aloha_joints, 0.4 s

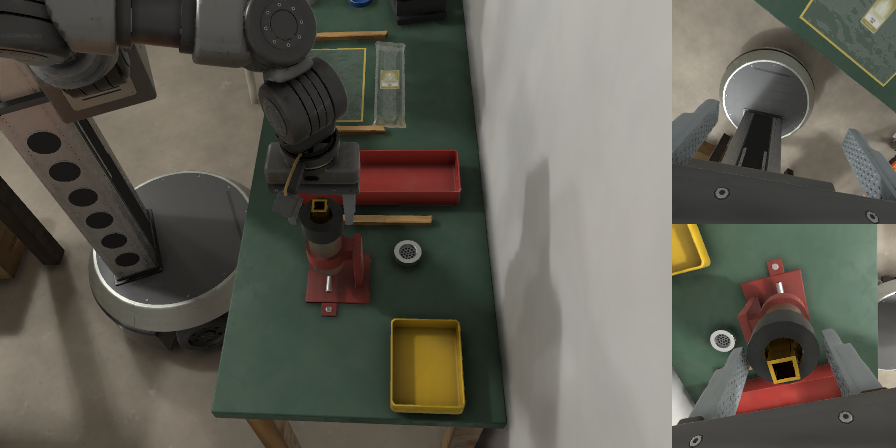R joints 2 136 -21 107 -58 38 -139, 323 -612 980, 0 0 -100, -93 38 0, 66. L joints 137 -1 -87 114 -68 42 -145, 315 -29 1031, 0 0 -100, 0 -100 0, 110. Torso joints 580. Base. Camera 239 -1069 1618, 13 56 -82, 94 -32 -7
[2.383, -0.013, -1.523, 1.996, -1.186, 0.737, -2.532, 1.00, 0.031, 2.366, -0.372, 1.865, -1.006, 0.669, -2.433, 0.60, 0.580, 0.000, 0.000, 0.000]

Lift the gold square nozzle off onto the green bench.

[2.384, -0.015, -1.522, 1.993, -1.187, 0.739, -2.533, 1.00, 0.043, 2.388, -0.353, 1.832, -1.050, 0.717, -2.470, 0.60, 0.580, 0.000, 0.000, 0.000]
